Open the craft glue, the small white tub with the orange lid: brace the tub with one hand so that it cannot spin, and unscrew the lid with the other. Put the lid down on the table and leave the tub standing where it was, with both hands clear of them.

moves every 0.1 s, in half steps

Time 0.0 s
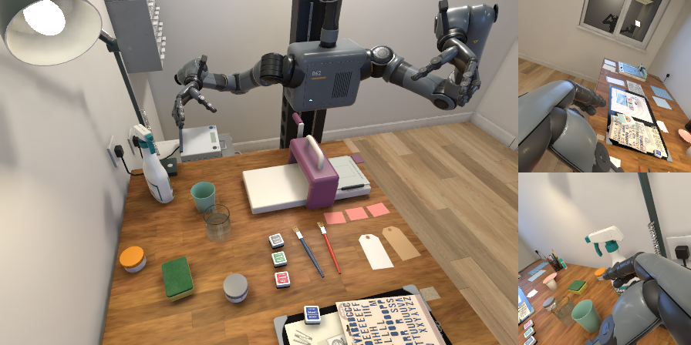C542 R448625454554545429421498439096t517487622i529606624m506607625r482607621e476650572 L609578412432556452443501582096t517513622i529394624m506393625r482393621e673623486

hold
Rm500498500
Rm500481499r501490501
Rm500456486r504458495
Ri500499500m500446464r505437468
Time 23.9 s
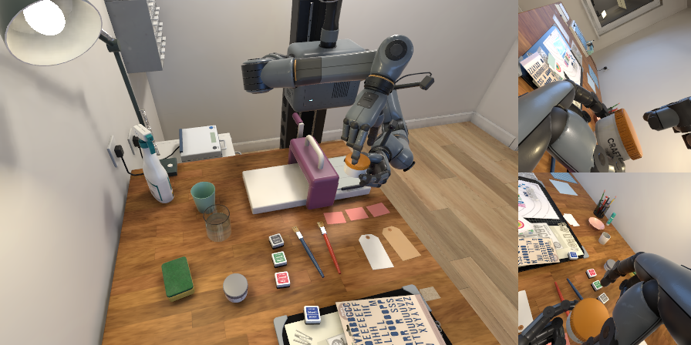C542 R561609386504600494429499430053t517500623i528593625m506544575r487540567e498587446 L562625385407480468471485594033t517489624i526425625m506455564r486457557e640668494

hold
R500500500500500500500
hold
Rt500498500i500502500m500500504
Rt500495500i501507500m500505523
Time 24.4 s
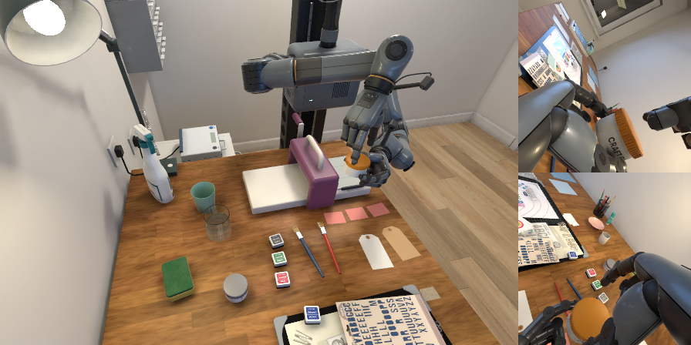C542 R561609386504600494429499430053t517499623i528593625m506544576r487540567e499587446 L562625385407480468471485594033t518489624i526425625m506455564r486457557e640668494

Rt500491499i501511499m500529543
Rt500490499i501510499m500554542 Lt504464492
Rm500551524
Rm500535505
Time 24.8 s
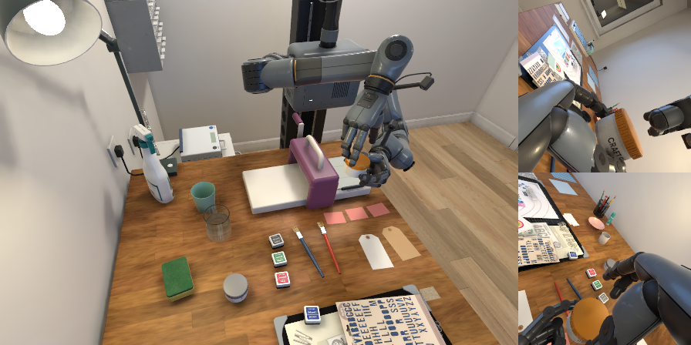C542 R561609386504600494429499430094t517488622i529606624m506592625r487540567e499587446 L562625385407480468471485594033t517489624i526425625m506455564r486457557e640668494

hold
hold
R500502500t500502501i499493501m500497500e500494502
R500506500t500507501i499491501m500490500e498490504
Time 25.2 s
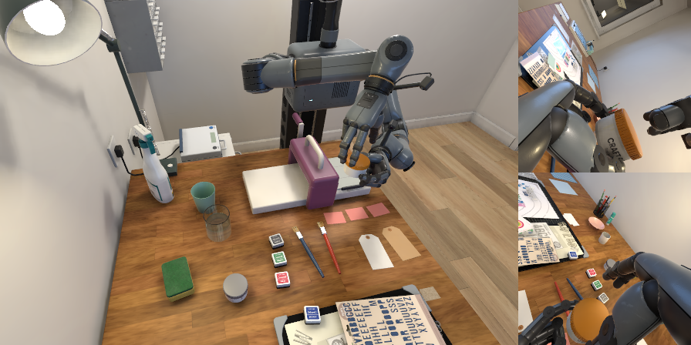C542 R561609386504600494429499430096t517488622i529603624m506605624r487540567e498587446 L562625385407480468471485594033t517489624i526425625m506455564r486457557e640668494

R500510502t500511501m500487500e496490503
R500514502t500512501i499495500m500495500e496492503
R500520500t500505501i500499500e496494503
R500522500t500499500i500497500m500499500r500500499e494496503
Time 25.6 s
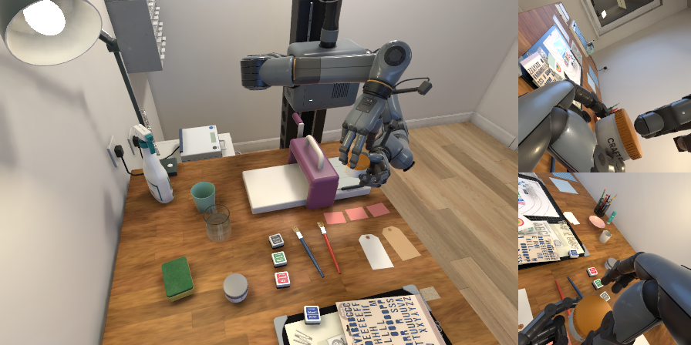C542 R561613386504600494429499430078t517501625i528595625m506596624r487540567e497585447 L562625385407480468471485594033t516489624i526425625m506455564r486457557e640668494

R500520500t500495498i500497500m500497500r500499500e498494502 L500498500
R500516500t500501499r500500501e498492504
R500512500t500502499r500500501e498492504
R500508500t500504500i500497500m500497500e500492502
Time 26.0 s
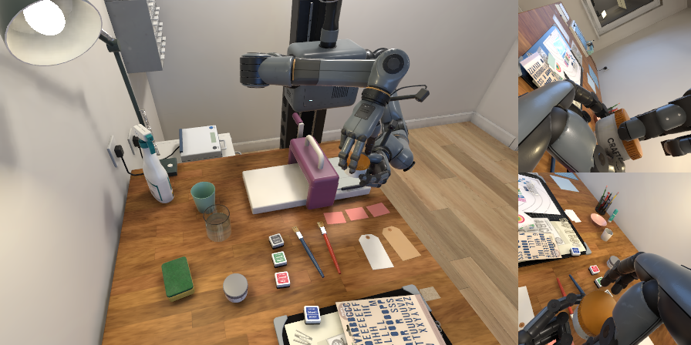C542 R561616386504600494429499430077t517499624i528592625m506593624r487540567e497584448 L562625385407480468471485594033t516489624i526425625m506455564r486457557e640668494

Rt500505500i499494500m500495500e500494502
Rt500505500m500495500
Rt500505500i499494500m500495500
Rt500505500i499495500m500495500
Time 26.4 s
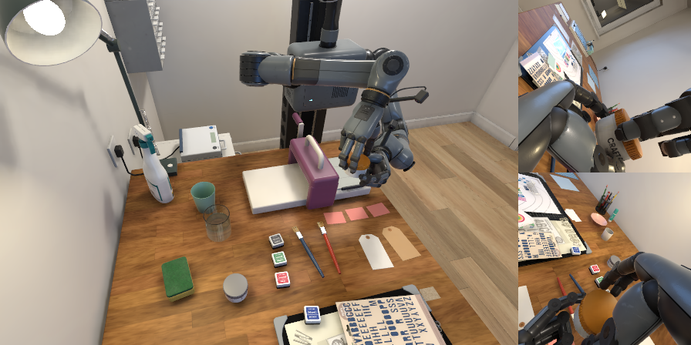C542 R561617386504600494429499430066t517504624i527586625m506587624r487540567e496583448 L562625385407480468471485594033t516489624i526425625m506455564r486457557e640668494

Rt500505500i499495500m500495500
Rt500505500i499495500m500495500
Rt500505500i500495500m500495500
Rt499500500i500499500m500495500
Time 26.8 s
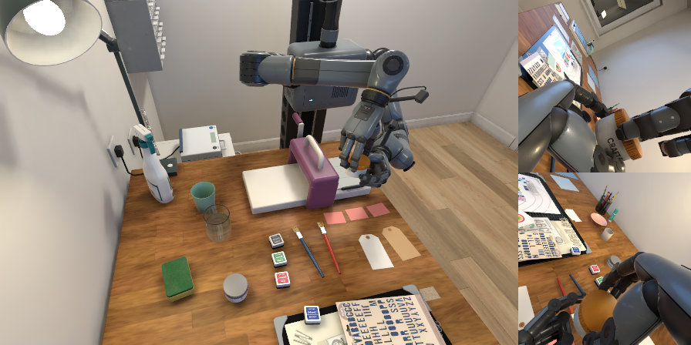C542 R561617386504600494429499430056t517509624i527581625m506581625r487540567e496583448 L562625385407480468471485594033t516489624i526425625m506455564r486457557e640668494

Rt500503500i500499500m500499500
Rt500510500i500496500m500497500r500500498
Rt501516499i499493500m500495499r500500497
R500500502500498500500t501517498i499492499m500493498r500500497
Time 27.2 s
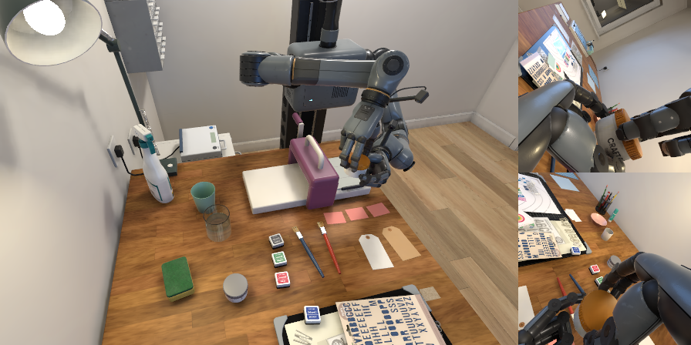C542 R561617386504600494429499430054t517511624i527581625m506581625r487540565e496583448 L562625385407480468471485594032t516489624i526425625m506455564r486457557e640668494

R500500502500490500500t501517498i499490499m500491498r500500497e491488507
R500498500500480500500r500500497e482480514
R500498500500462500500r500500497
R500498500498446500500r500500497
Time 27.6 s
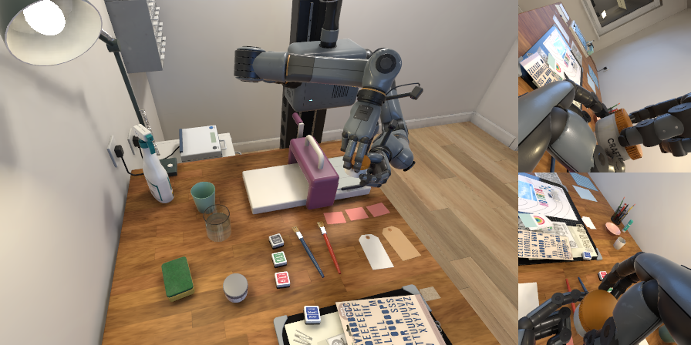C542 R561617386505600496445499416053t517511624i527580625m506580624r487540561e493581450 L563625385407480468470485594032t516489624i526425625m506455564r486457557e640668494

R498498500498430500500
R498498498500420500500r500501497
R498498498500418500500
R500498500498416498500
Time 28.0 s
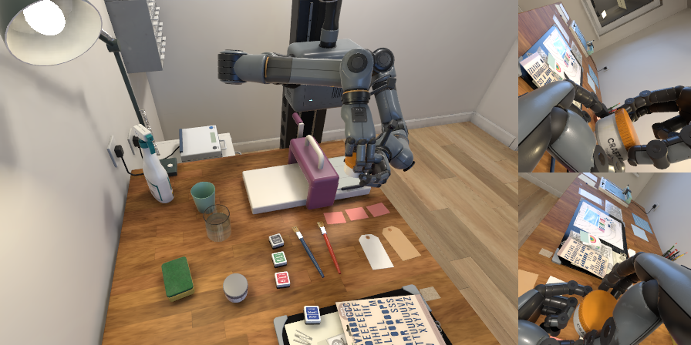C542 R561617386506600499492499400053t517511624i527580625m506580624r487541558e480584455 L562625385407480468470485594032t516489624i526425625m506455564r486457557e640668493

R500496500498416498500r500501499
R500496498500416498500
R500498498500416498500
R500498498498416498500e496512498 Lt507465492
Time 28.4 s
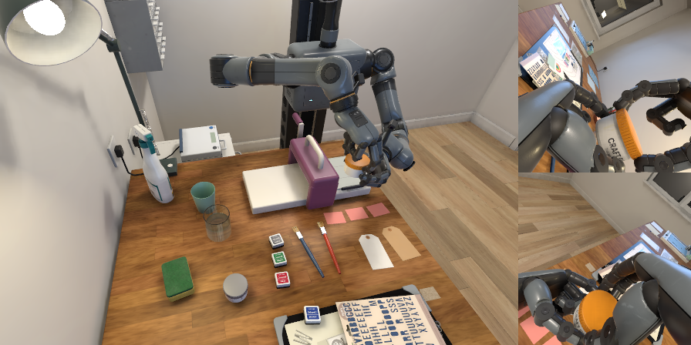C542 R561617386506600504559500419053t517511624i527580625m506580624r487542557e474588458 L562625385407480468470485594032t516489624i526425625m506455564r486457557e640668494

R500496498498416500500
R502496498500416500500
R502498500500414498500
R502498500500414498500
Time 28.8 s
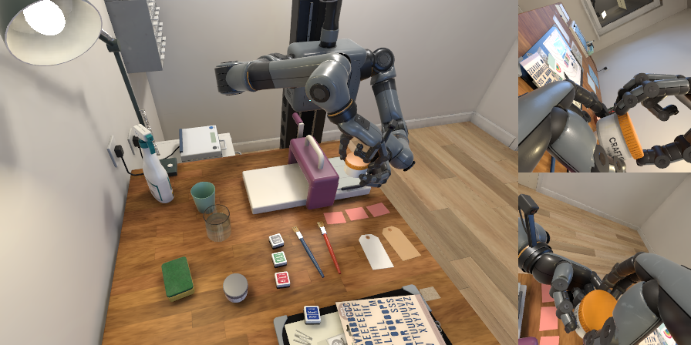C542 R561617386503600506595499469053t517511624i527580625m506580625r487542557e478592453 L563625385407480468470485594033t517489624i526424625m506455564r486457557e640668494

R502496500500416498500e565512463
R504494502500418498500
R506494503500424500500e586494468
R504496502502434500500
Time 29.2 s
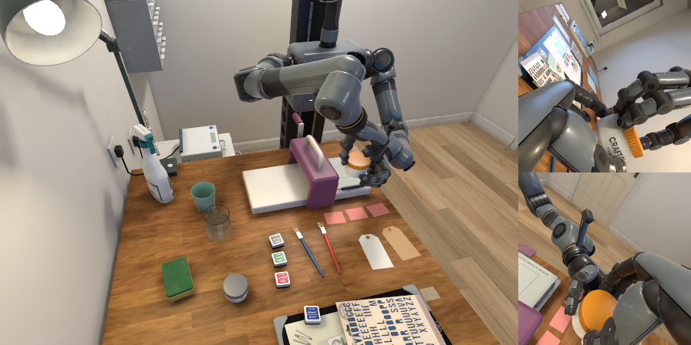C542 R561616386500600506598499520053t517511624i527580625m506580625r487542557e493594446 L563625385407480468470485594033t518489624i526425625m506455564r486457557e640668494

R504494502502452500500
R502498502500470500500
R500498502500486500500
hold
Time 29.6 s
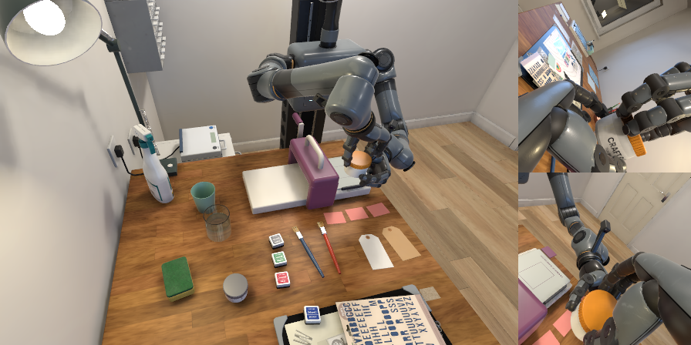C542 R562615386499600506590498544053t517511624i527580625m506580625r487542557e503593443 L562625385407480468471485594033t518489624i526424625m506455564r486457557e640668494

hold
hold
R502498502
R500494502
R500488500
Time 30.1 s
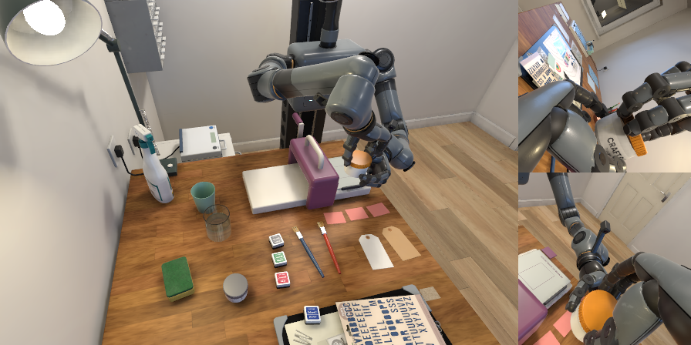C542 R562615386498600507590498544053t517511624i527580625m506580625r487542557e504592443 L562625385407480468471485594033t518489624i526425625m506455564r486457557e640668493

R500484500
R498480500
R492478497500504502500
R479480491500516502500
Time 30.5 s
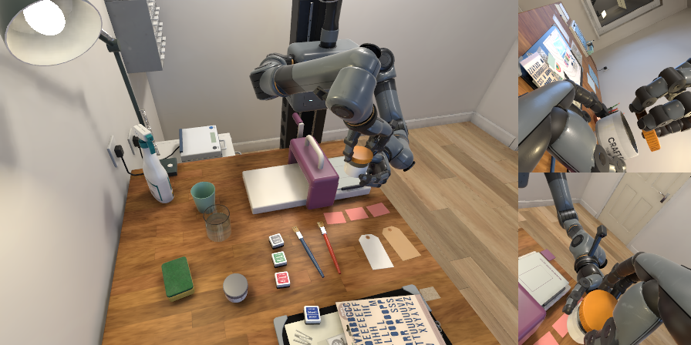C542 R561612386498600507590498544052t517511623i527579625m506580624r487542557e506590444 L562625385407480468471485594033t518489624i526425625m506455564r486457557e640668493

R463484486500530500500e456490511
R442488477500544500500 Lt504464492
R427490471500554500500
R419496468500560498500
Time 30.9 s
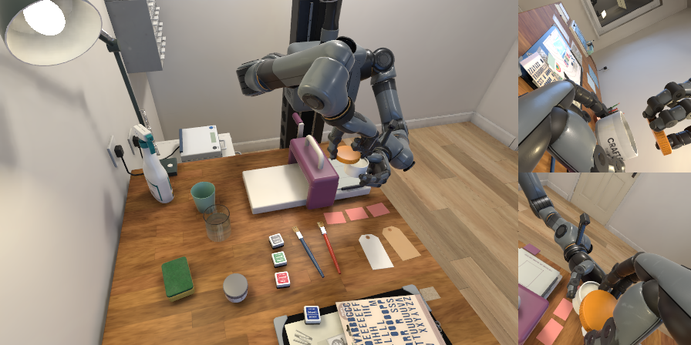C542 R550608381500600507599499514052t517511623i527579625m506580624r487542557e493589447 L562625385407480468471485594032t516489624i526425625m506455564r486457557e640668494

R420500464500560498500
R424512463500556500500
R430530461500550500500e449504526
R437550458500542500500
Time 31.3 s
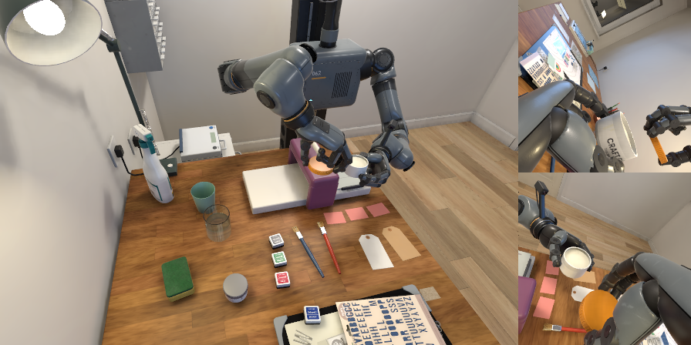C542 R535610374503600507597499476052t517511623i527579625m506580624r487542557e480591453 L562625385407480468471485594032t515489624i526425625m506455564r486457557e640667494

R441568455500536500500
R447578453500532500500
R447580455498532502500
R446580463498536502500
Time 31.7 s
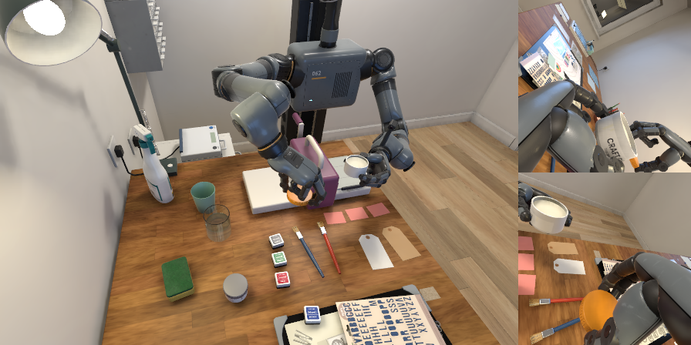C542 R521627363505600506586499448052t517511623i527579625m506580624r487542557e475596455 L562625385407480468471485594032t515489624i526425625m506455564r486457557e640667494

R445578471500540500500 Lt507465492
R444574481500544500500e462514530
R443574489498550500500e458502533
R440572495498552500500e457504539
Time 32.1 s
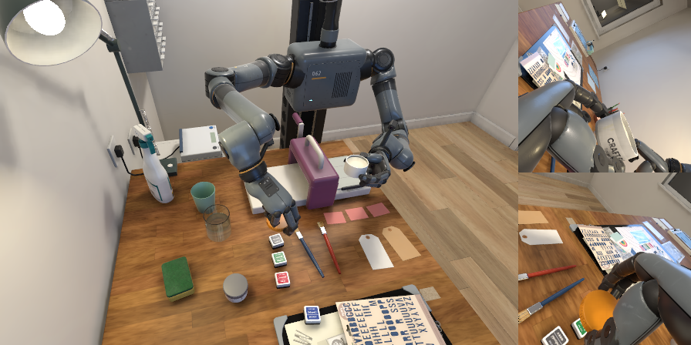C542 R511642358506600504568499426052t517511623i527579625m506580624r487542557e467599460 L562625385407480468471485594032t516489624i526425625m506455564r486457557e640668494

R440572499500554500500e464506534
R444572497500552500500t503517499r500501499
R450568498498546500500
R460562499500536502500
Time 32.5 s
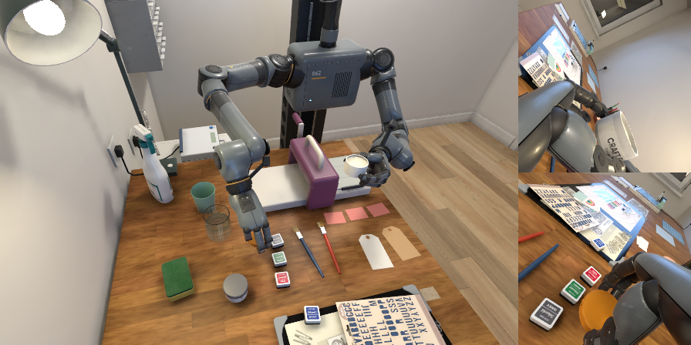C542 R497660358507600501531499405052t518511624i527580625m506580624r486543556e461601466 L562625385407480468471485594032t516489624i526425625m506455564r486457557e640667494

R472554499500526502500
R486542498500514500500
R496532500
R498522500
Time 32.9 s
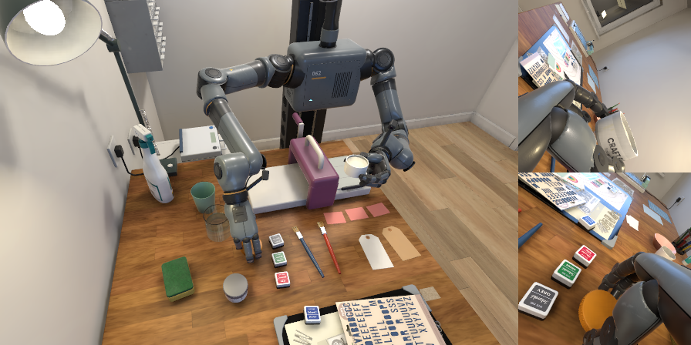C542 R493668357507600501519499402052t518511624i527580625m506579624r486543556e460604466 L562625385407480468471485594032t516489624i526425625m506455564r486457557e640668494

R500512502t500517498
hold
hold
R500500500
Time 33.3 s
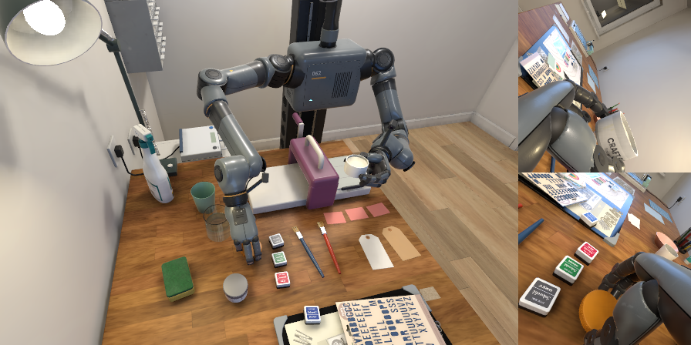C542 R493671357507600501519499402052t517511624i527580625m506580624r486543556e460604466 L562625385407480468471485594032t516489624i526425625m506455564r486457557e640668494

hold
hold
R500504500
R500510500
R500512500
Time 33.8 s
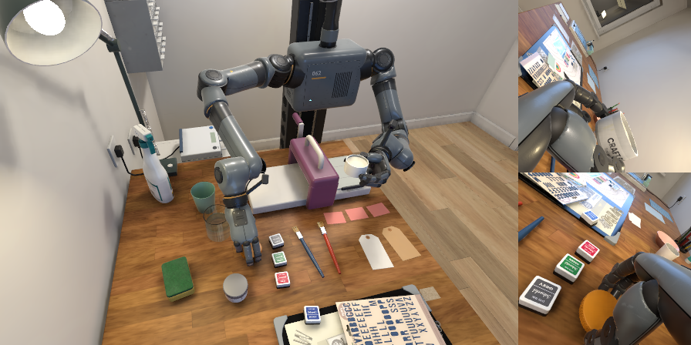C542 R493673357507600501519499402052t517511624i527580625m506580624r486543556e461605466 L562625385407480468471485594032t516489624i526425625m506455564r486457557e640667494

R500510500 Lt507464492
R500510500
R500510502
R500510502
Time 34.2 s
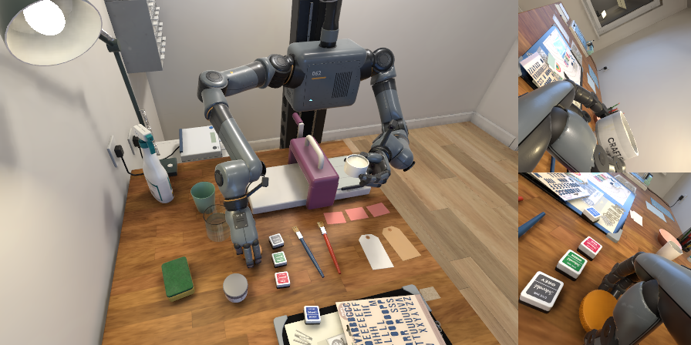C542 R493675357507600501519499402052t517511624i527580625m506580624r486543556e461606465 L562625385407480468471485594033t517489624i526424625m506455564r486457557e640667494

R500510500
R500500500
hold
hold
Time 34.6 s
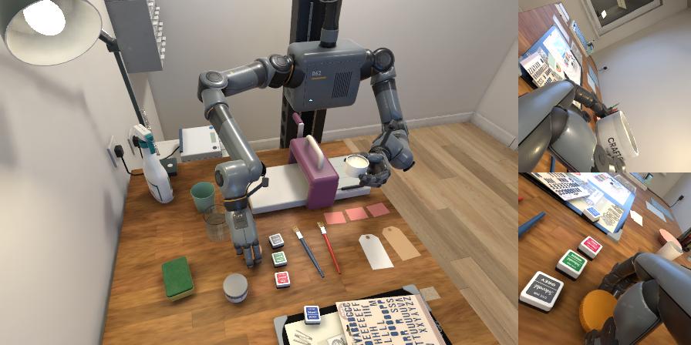C542 R493675357507600501519499402052t517511624i527579625m506579624r486543556e461606465 L562625385407480468471485594033t517489624i526424625m506455564r486457557e640668494

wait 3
Rt502514499i500493499m500494499
Rt501505500i500497500m500498500
Rt500499500i500501500m500501500
Ri500501500
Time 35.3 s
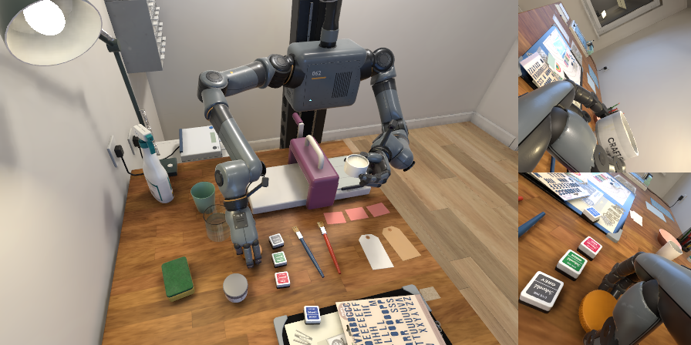C542 R493675357507600500519499402054t517510624i527580625m506580624r486543556e461606465 L562625385407480468471485594033t517489624i526424625m506455564r486457557e640667494

Rt500499500i500502500m500502500
Rt500498500i500502500m500503500
Rt500495500i501506500m500507500r500499501
Rt500491500i501510500m500512500r500499505
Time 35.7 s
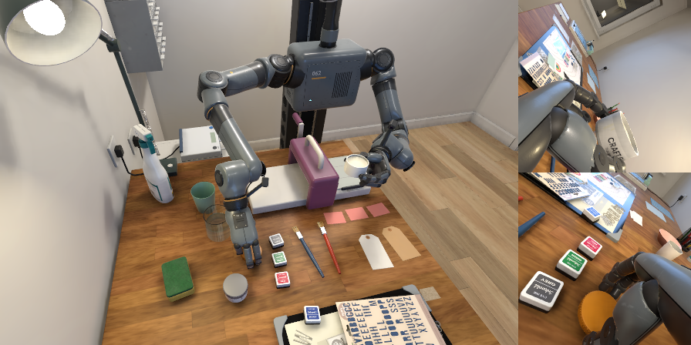C542 R493675357507600500519499402061t517507624i527584625m506584624r486543556e461606465 L562625385407480468471485594033t517489624i526424625m506455564r486457557e640667494

Rt500494500m500513500r500497506
Rm500510500r500498507
Rr500499505
Rr500500504
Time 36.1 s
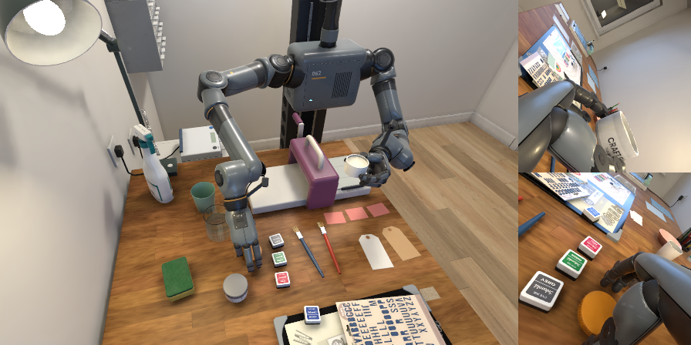C542 R493675357507600500519499402077t517501624i528592625m506597624r487540564e461606465 L562625385407480468471485594033t517489624i526424625m506455564r486457557e640668494

Rt500501500m500500501
Rm500499500
Rm500498500
Rt500498500i500502500m500499500
R500496500m500499500
R500492502500502500500m500498500
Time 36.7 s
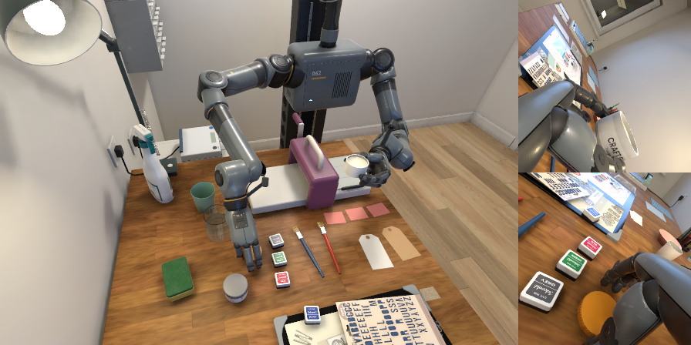C542 R493674357507600500519499402079t517500624i528593625m506596624r487540566e461606465 L562625385407480468471485594033t517489624i526424625m506455564r486457557e640668494

R500484500
R502476500
R504466502
R505458505498504500500
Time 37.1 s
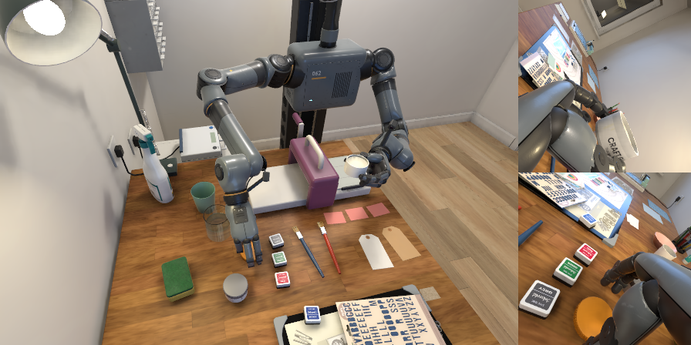C542 R493670358507600500518499402078t517499624i528593625m506594624r487540566e460604466 L562625385407480468471485594033t517489624i526424625m506455564r486457557e640667494

R511444509498510500500
R518432516500514498500
R528418521500518498500
R533410526502524498500
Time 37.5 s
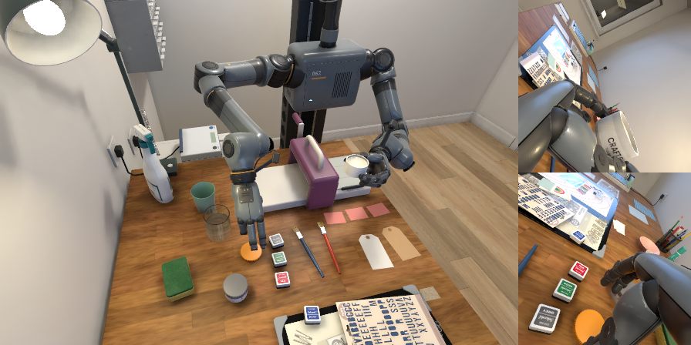C542 R498653361508600498506498400078t517499624i528593625m506594624r487540566e458599470 L562625385407480468471485594033t517489624i526424625m506455564r486457557e640667494

R535404526502526498500
R537404529500526496500
R539404529501526494500e503470506
R543408527501528494500e508472501
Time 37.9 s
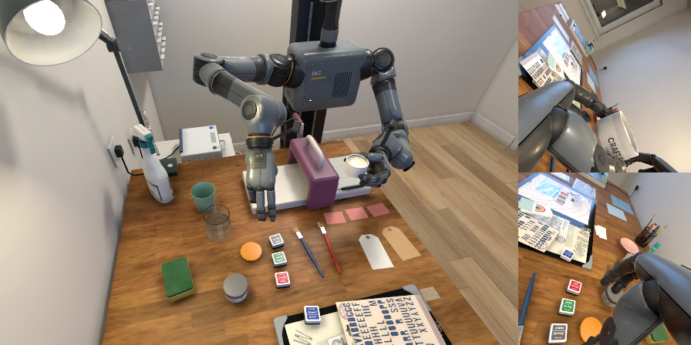C542 R506632367511599497485498401078t517499624i528593625m506594624r487540566e458593472 L562625385407480468471485594033t517489624i526424625m506455564r486457557e640667494

R551414526499528490500e511478495
R561422526496528483500
R570430523493528477500
R578438523491530473500
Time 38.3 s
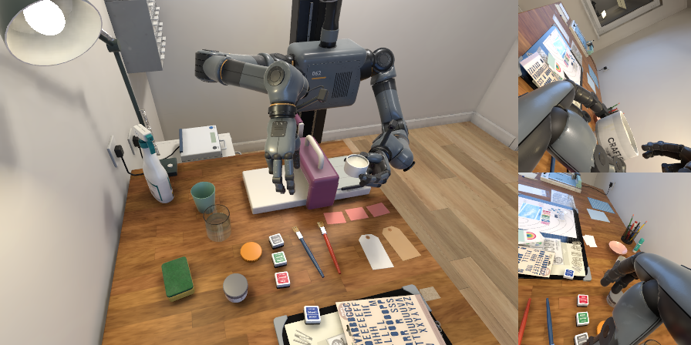C542 R520616372523597488464498407078t517499624i528593625m506594624r487540566e460590471 L562625385407480468471485594033t517489624i526424625m506455564r486457557e640667494

R582446524489532473500 Lt505465491
R583458526489534474500
R585472530489536476500e525490475
R585486534486538480500
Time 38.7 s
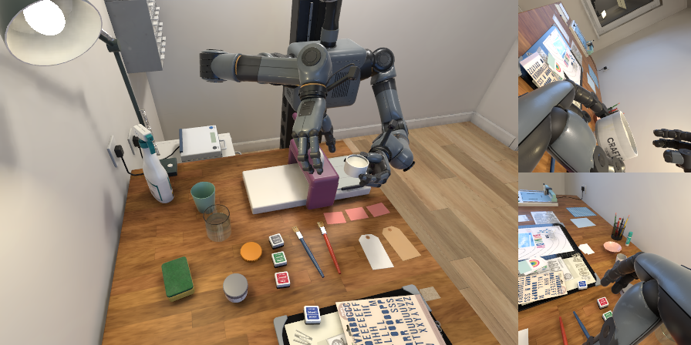C542 R539608377535589472440498420078t517499624i528594625m506594624r487540566e465588466 L562625385407480468471485594032t516489623i526424625m506455564r486457557e640667494

R584498538486540482500
R584506538486540484500
R576506535488538486500
R567506530489532489500e561496459
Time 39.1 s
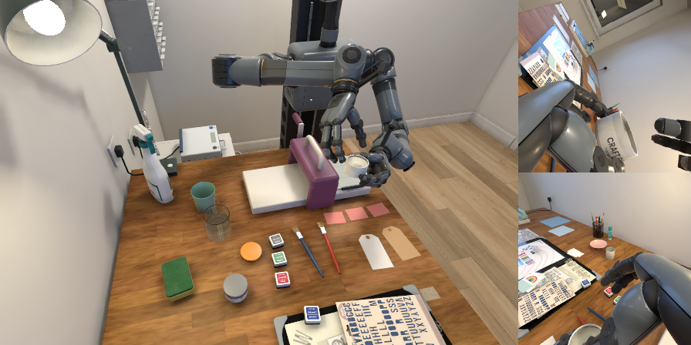C542 R555608385534582453420499441078t517499624i528594625m506594624r487540566e475588457 L563625385407480468471485594032t516489623i526424625m506455564r486457557e640667494

R548504522491524493500
R529502514495516495500
R513502508
hold
